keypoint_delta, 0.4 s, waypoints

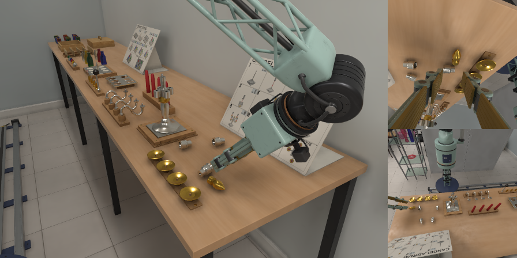R 78 401 616, -44 73 52, -76 0 -65, 46. Base. Camera 507, -1 45 89, 100 2 0

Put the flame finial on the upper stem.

R510542478497494504497494504 B500500500
